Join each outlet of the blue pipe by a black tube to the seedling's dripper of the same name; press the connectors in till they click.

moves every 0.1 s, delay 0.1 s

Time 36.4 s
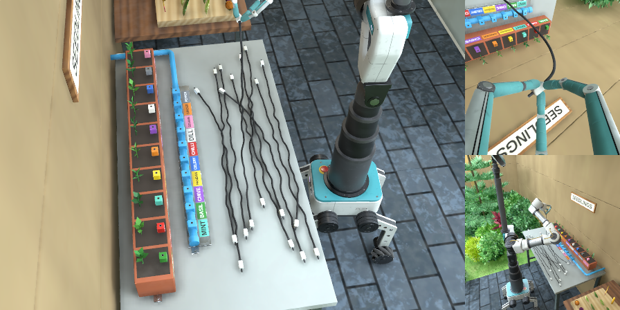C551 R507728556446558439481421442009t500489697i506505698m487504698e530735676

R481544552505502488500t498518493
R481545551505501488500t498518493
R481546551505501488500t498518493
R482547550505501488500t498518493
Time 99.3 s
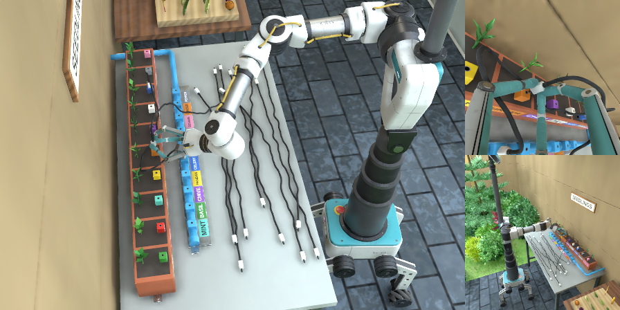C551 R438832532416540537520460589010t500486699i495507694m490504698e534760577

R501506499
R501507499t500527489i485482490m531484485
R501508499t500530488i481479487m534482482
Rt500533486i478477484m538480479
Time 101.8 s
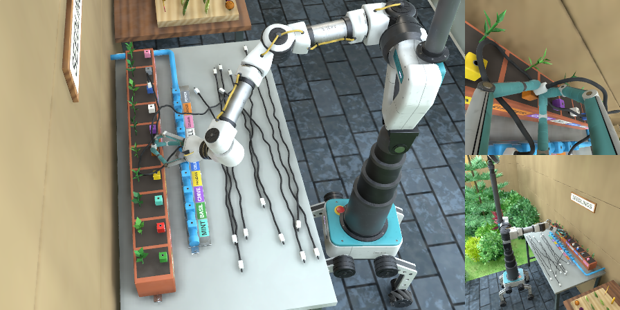C551 R437836531416538538520457588010t500490696i494510693m490507698e534765573

R500496499t500535483i472470477m546473471
Rt500534484i473471478m545474472
Rt500533485i475472480m544475473
R500497499i476473481m543475475
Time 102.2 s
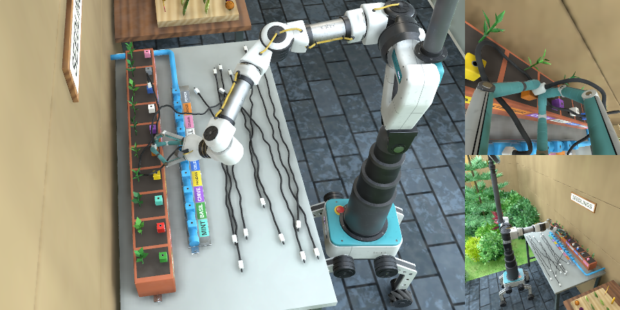C551 R437836531417540538520457588010t500489696i493509693m489506698e534764574

Rt500533486m543476475
Rt500532486i477474482
Ri477476482m542477476
Rt500522491i487482490m531483484
Rt500503499i508494501m509496496
Rt500490502i524503505m493505501
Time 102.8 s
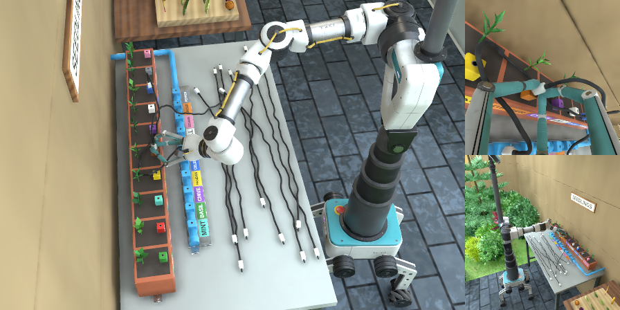C551 R437835531417540538519457588011t500488697i493509694m488506698e534763574

R500498499500500500500t500488503i525504506m491506502
Rt500488502i523502505m489507502
Rt500496501i515500503m495503501
Ri514499502m499500500
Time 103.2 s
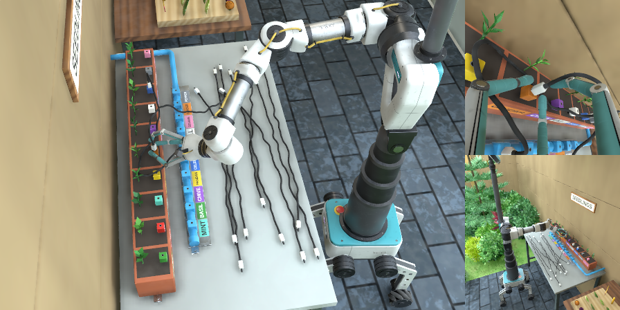C551 R437835532417540538520457588031t500476700i513513698m480512700e534763574

R501498498499501501500t500502500i513499502m501499500
R501498498494503503500
R501497498487506506500i510499501
R502497499483508508500
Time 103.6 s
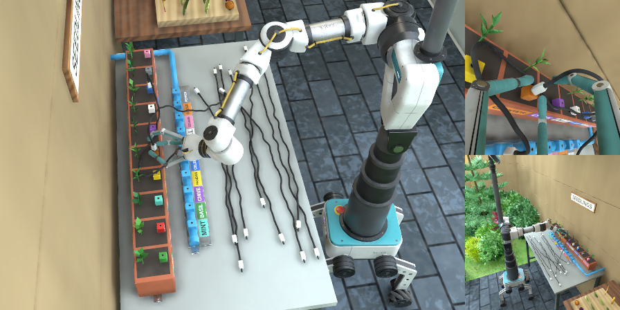C551 R437835532417540538522461589036t500476700i522513700m479512700e534764574

R503497499482509509500e500498497
R506496498487506506500i503500500
R509493496i499500500
R515489493i497500500
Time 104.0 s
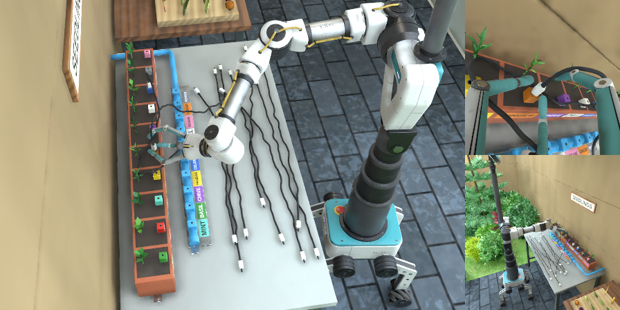C551 R438834531417540538533480592039t500476700i528511700m480512700e534763575

R521484491500501500500t500504500i496501500m503498500
R527478487500501499500i493499500
R531472485499501497500i493498499
R534465484498500494500t500502499i497499499m502499499
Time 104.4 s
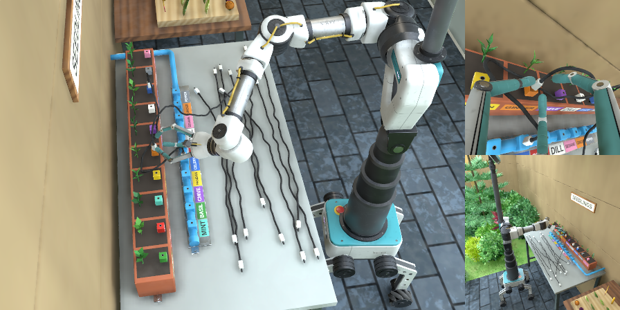C551 R445829528417541538533482592031t500480700i521512700m482510700e534758575

R536460483496500492500t500500499i497499500m501500500
R538458482495500489500t500499500i498499500
R537460481495500488500
R531468485495500488500
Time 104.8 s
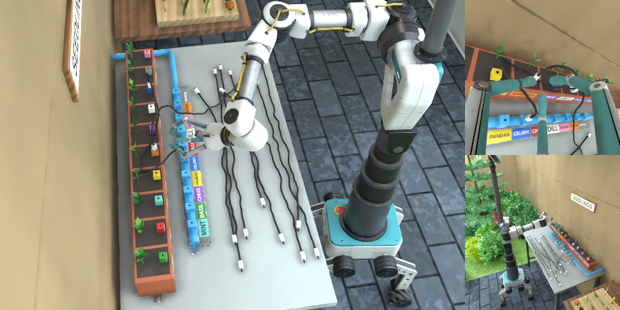C551 R458816522422551535531483593027t500480699i517510700m483510700e534748578

R524477489496501490500
R514488493
R507495496499500497500
hold
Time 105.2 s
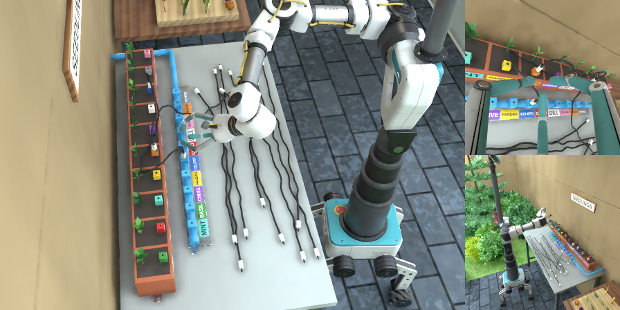C551 R466809519428561533530484594027t500480699i517510700m483510700e535742579

R501499499
hold
B499500500
B490499500
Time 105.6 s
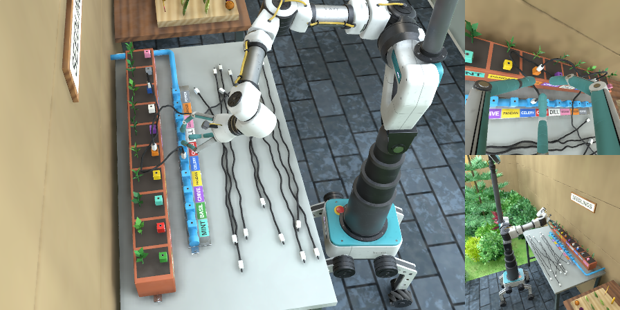C551 R466809518428561533529484594027t500480699i517510700m483510700e535742580

B477497500
B466495500
B466494500
B476495500
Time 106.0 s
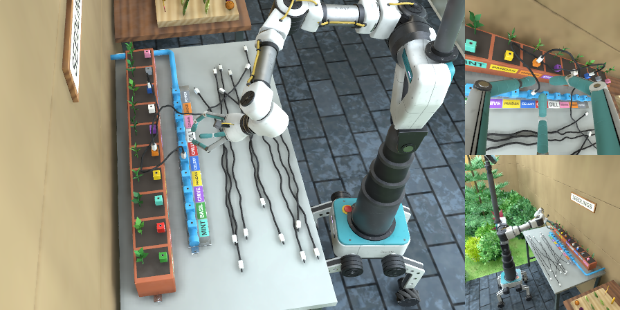C551 R477809519428561533530484594027t500480699i517510700m483510700e543742581

hold
hold
hold
hold
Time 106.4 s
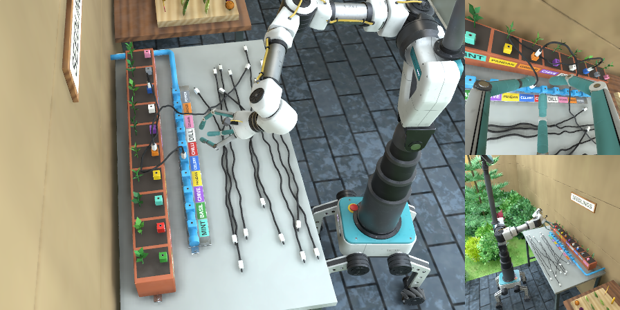C551 R480809521428561533529484594027t500480699i517510700m483510700e549742582

hold
hold
hold
hold
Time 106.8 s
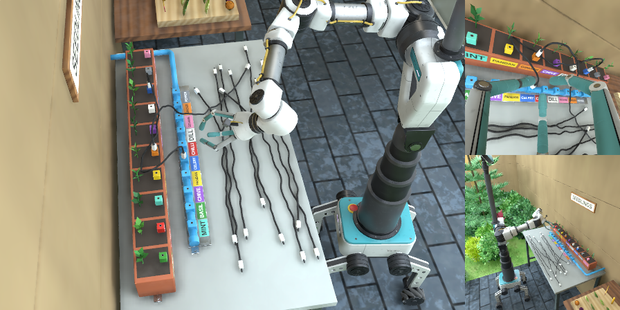C551 R480809521428561533529484594027t500480699i517510700m483510700e549742582

R502501498499500499500
R503505497498499497500
R505510496496498495500e498503504
R508514494495497493500e499502507
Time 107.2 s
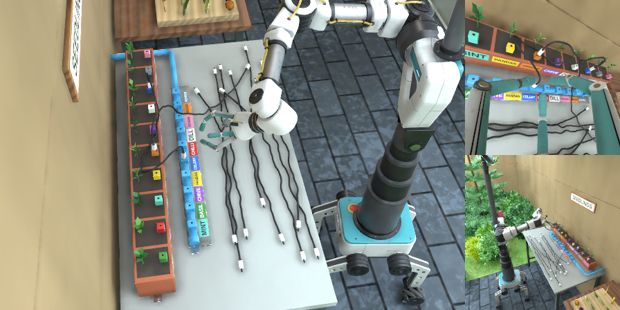C551 R481810520429563532529485594027t500480699i517510700m483510700e549742582

R511518492492497490500e498502508
R514522489490497488500
R516524486487496486500
R520526483484496484500e497508517
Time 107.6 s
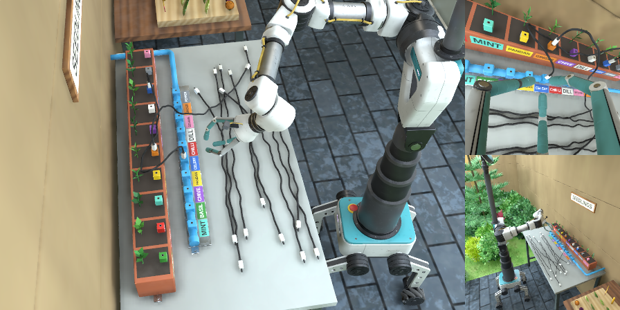C551 R485818517437574522524491597027t500480699i517510700m483510700e549743585

R523523480481496482500e498504520
R527520476478496481500
R529515471475497480500e498509524
R530509467472498479500e499508526
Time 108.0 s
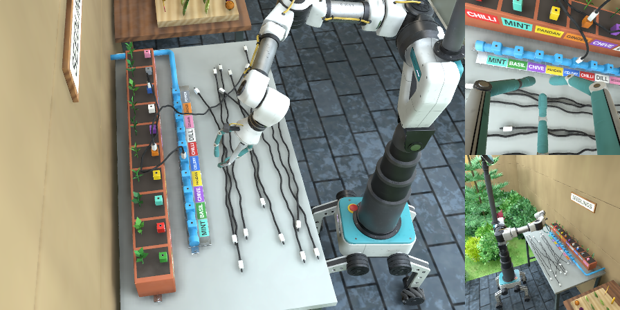C551 R495827508454589501519509598027t500480699i517510700m483510700e548746592

R529498464469501479500e500508528
R526487463465503479500e500511531
R520476463462506479500e501515534
R510463465460509479500e502515534
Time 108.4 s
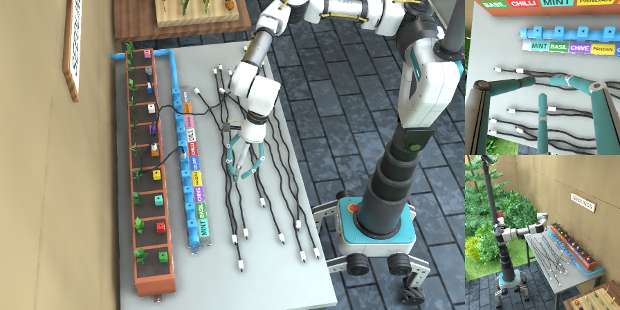C551 R506826493477591466526539588027t500480699i517510700m483510700e547749601

R498451469458513480500e504518537
R483441477457517481500e505519537
R468433490457522482500e507519539
R454430504457525483500e508520538
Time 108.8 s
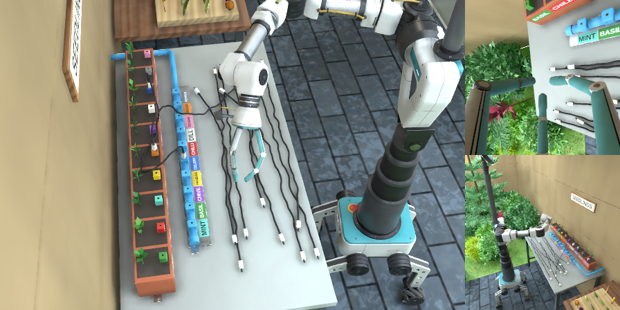C551 R505807481488568428552566554027t500480699i517510700m483510700e548753613

R446432517458528483500e511521540
R444441529460530483500e512525538
R444454541463532482500e514528538
R441470555466534480500e516530538
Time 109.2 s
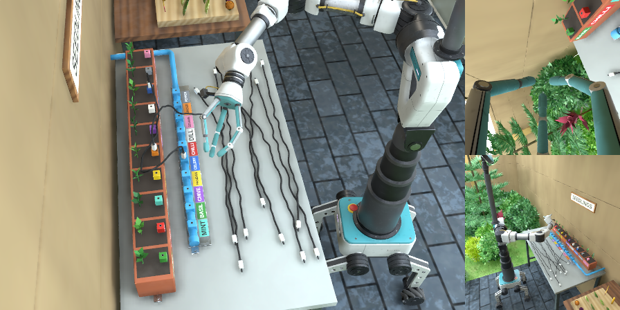C551 R485782486470532410576565498027t500480699i517510700m483510700e552758627

R438490570471537478500e517530536
R438514584477539475500e519530535
R444535594482540473500e521526535
R456556601488540471500e522525533
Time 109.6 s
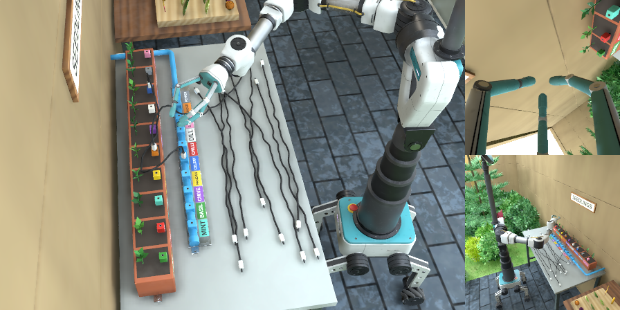C551 R460778512438516423577534445027t500480699i517510700m483510700e557766640

R471576604493539468500e523521532
R489590605497537465500e524520530
R505595608498536463500e526514531
R515588615495537462500m499500500e529508533
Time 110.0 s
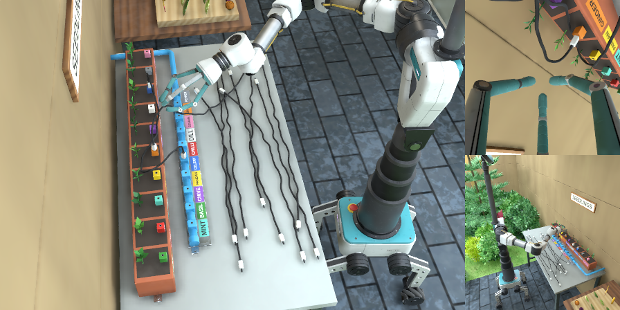C551 R449807551420539455550501413027t500480699i517510700m483510700e566774652

R521575623490540462500e531499535
R527561625485542464500e533493535
R535550621483543467500e533490533
R541538613482543470500e534488531
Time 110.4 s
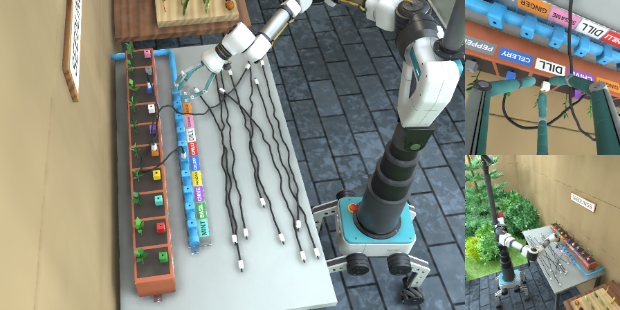C551 R455833591428567481507479402028t500480699i517510700m483510700e577775664

R546527604485542472500e532485527
R549515595489539474500e529482523
R551505585493534475500e523478518
R553499573496530477500e521480515
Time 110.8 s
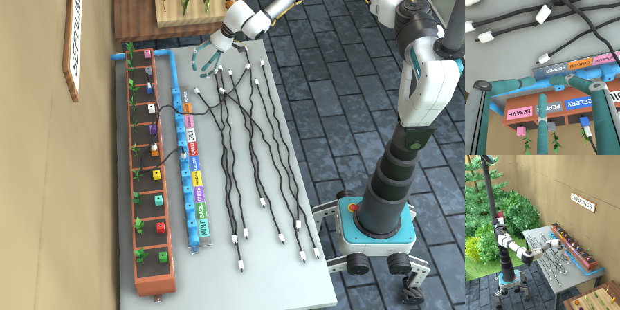C551 R474846635453588499445470422028t500480699i517510700m482510700e589770675

R553494561496526478500e518482512
R553493549496523480500e516484510
R549491539496520481500e515486508
R545491529496517484500e513490507
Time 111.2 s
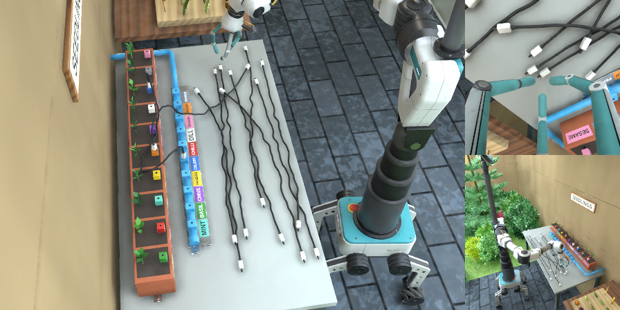C551 R494846658478597505417484446028t500480699i517510700m482510700e597763680

R539491521496514486500e509492505
R533492516496511488500e508492504
R526492511497508491500
R520494507497506493500
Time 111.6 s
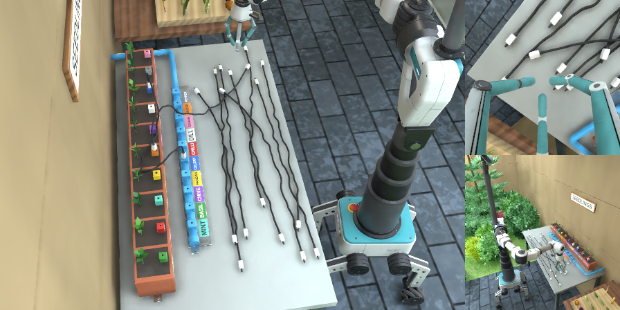C551 R508843666495600502408496461028t500480699i517510700m482510700e602760683

R513496503
hold
hold
hold
